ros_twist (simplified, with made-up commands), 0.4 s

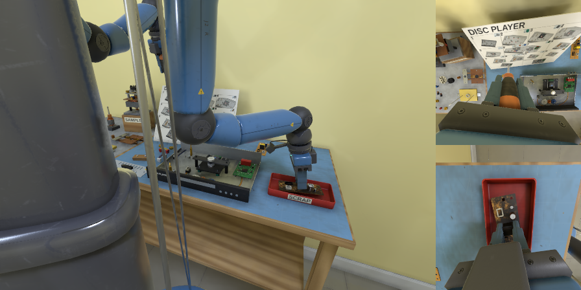R 114 -546 42, -9 -19 -98, -90 43 0, 21. L 612 -159 359, 20 -14 -97, -75 -66 -6, 29. Base. Camera -338 -132 436, 87 -24 -43, -26 -96 1

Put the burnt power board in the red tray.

right_twist: {linear: {x: 0.000, y: 0.000, z: -0.034}, angular: {x: 0.00, y: 0.00, z: 0.00}}
right_gripper: {position: 0.016}
left_twist: {linear: {x: 0.000, y: 0.000, z: 0.000}, angular: {x: 0.00, y: 0.00, z: 0.00}}
left_gripper: {position: 0.000}
cmd_vel: {linear: {x: 0.000, y: 0.000}, angular: {z: 0.000}}
